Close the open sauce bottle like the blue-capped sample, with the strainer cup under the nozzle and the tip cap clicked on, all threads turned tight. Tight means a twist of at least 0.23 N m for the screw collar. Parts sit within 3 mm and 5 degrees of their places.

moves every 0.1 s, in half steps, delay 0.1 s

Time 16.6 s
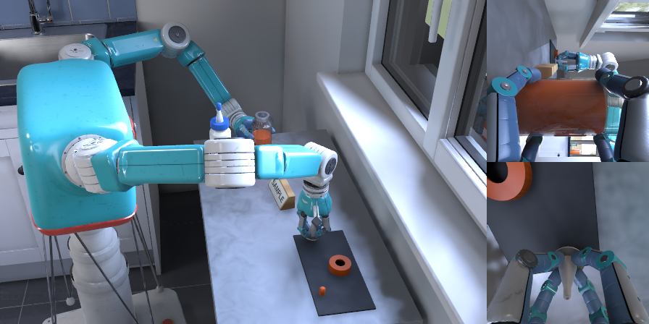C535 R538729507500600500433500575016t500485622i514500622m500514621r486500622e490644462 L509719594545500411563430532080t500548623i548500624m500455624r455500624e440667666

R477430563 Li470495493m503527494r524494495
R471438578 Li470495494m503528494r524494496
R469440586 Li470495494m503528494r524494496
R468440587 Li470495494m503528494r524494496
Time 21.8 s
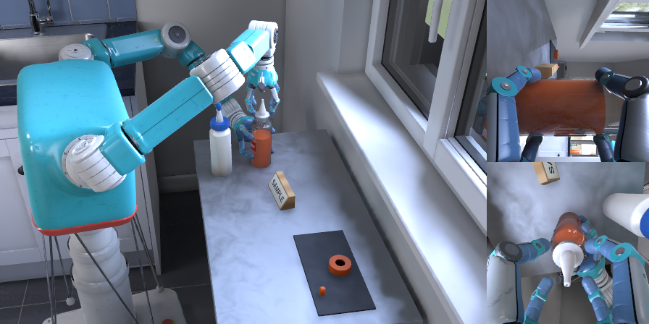C535 R510688592500600500432500573061t500462623i536500624m500537624r463500623e482630524 L509719595545500411563430532080t500548623i548500624m500455624r455500624e440667666

R495484413500444500500 Li470493493m504529493r522493496
R496512400500436500500i501500500 Li470493493m504529493r522493496
R496524395500434500500e520496392 Li470493494m504529494r522493496
R493528396498434499500 Li470493494m504529494r522493496
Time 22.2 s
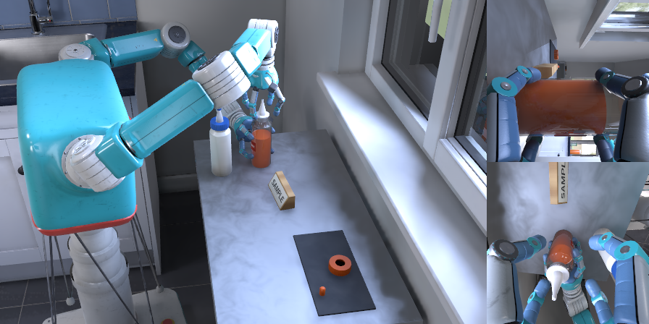C535 R509683575500600500410500543068t500459623i540500623m500541624r459500623e486625506 L509719595545500411563430532080t500548623i548500624m500455624r455500624e440667666

R493528396498434499500 Li470493493m504529493r522493496
R495528397500432500500 Li470493493m504529493r522493496
R498528396500432500500 Lt501487499i470493494m504529494r522493496
R503528399498434499500 Li470493494m504529494r522493496
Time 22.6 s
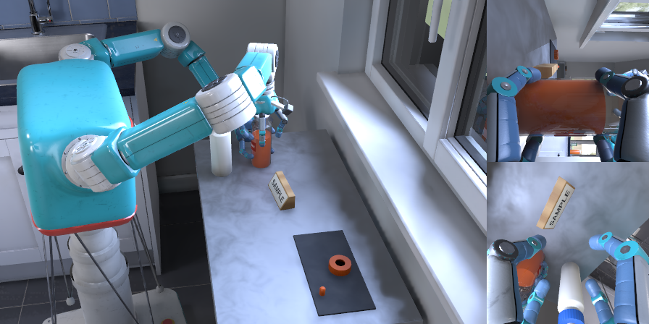C535 R508690553500600500400500495068t500459623i540500623m500541624r459500623e489627483 L509719594545500411563430532080t500548623i548500624m500455624r455500624e440667666

R512528399498434499500 Li470493494m504529494r522493496
R523530401498432499500e483526418 Li470493493m505529493r522493496
R533530402500432500500e481526426 Li470493493m505529493r522493496
R543530409500432500500 Li470493493m505529493r522493496
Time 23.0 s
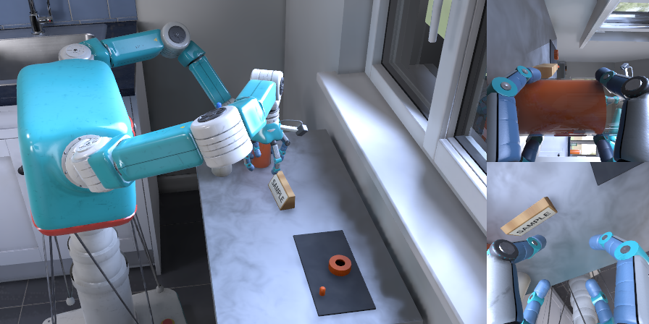C535 R511697531500600500414500448068t500459623i540500623m500541624r459500623e486633464 L509719594545500411563430532080t500549623i548500624m500455624r455500624e440667666

R553530415499432497500 Li470493493m505529493r522492496
R562530420499432497500 Li470493493m505529493r522492496
R567528423498432499500 Li470493494m505529494r522492496
R569526424498434499500 Li470493494m505529494r522492496
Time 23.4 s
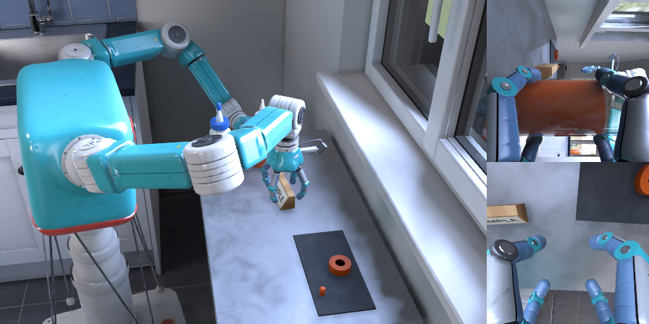C535 R520703515500600500445500417068t500459623i540500623m500541624r459500623e483640452 L509719594545500411563430532080t500549623i548500624m500455624r455500624e440667666

R568526426500432500500 Li470493493m505529493r522492496
R569526424501432498500e504522493 Li470493493m505529493r522492496
R569528424499432497500e507522499 Li470493493m505529493r522492496
R565530428499432497500e511528504 Li470493493m505529493r522492496
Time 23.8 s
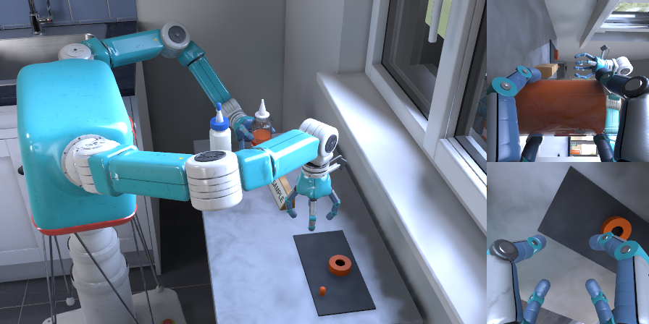C535 R537710497499600500497500400068t500459623i540500623m500541624r459500623e484645449 L509719595545500411563430532080t500549623i548500624m500455624r455500624e440667666

R558540436498432499500e515532510 Li470493493m505529493r522492496
R544542453498438499500 Li471492494m505529494r522492496
R523538474501450498500 Li471492494m505529494r522492496
R508524489501466498500 Li470492493m505529493r522492496
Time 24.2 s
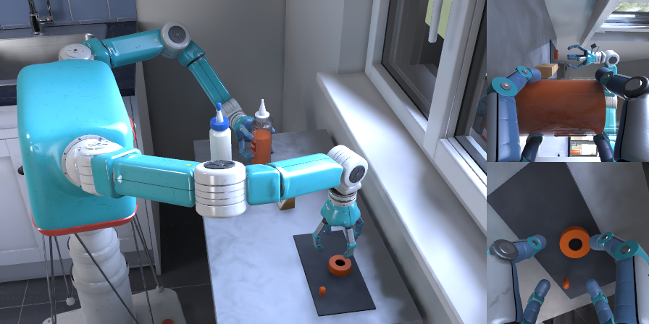C535 R550719483499600500543500410068t500459623i540500623m500541624r459500623e487652451 L509719594545500411563430532080t500549623i548500624m500455624r455500624e440667666

R502510496 Li470492493m505529493r522492496
Li470492493m505529493r521492496
Li470492493m505529493r521492496
Li470492494m505529494r521492497
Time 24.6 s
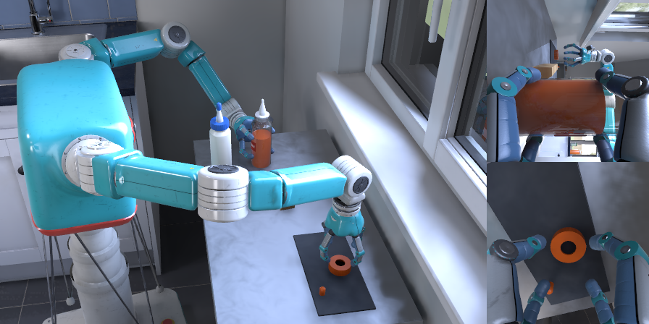C535 R551723482500600500556500417068t500459623i540500623m500541624r459500623e487654451 L509719595545500411563430532080t500549623i548500623m500455624r455500624e440667666

R497502501t500502500i496500499m500496499r503500500 Li470492494m505529494r522492497
R499516502t500508499i489500498m500489498r511500499 Li470492493m505529493r522492496
R501532503t500503499i496500499m500495499r504500499 Li470492494m505529494r522492496
R501542503t500499500i502500500m500502500r499500500 Li470492494m505529494r522492496
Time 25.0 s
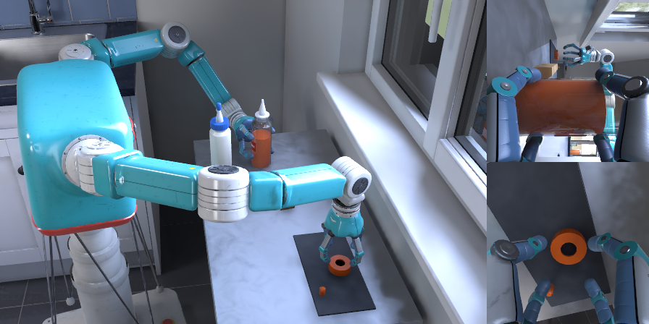C535 R551723482500600500556500417066t500460623i539500623m500539623r460500623e488655451 L509719595545500411563430532080t500549623i548500624m500455624r454500624e440667666

R498540504t500504501i497500501m500497501r504500501 Li470492494m505529494r522492496
R497528501t500509501i497500501r504500501 Li470492494m505529494r522492496
R498516499t500507500m500496500 Li470492493m505529493r522492496
Rt500505500i495500500m500495500r505500500 Li470492493m505529493r522492496
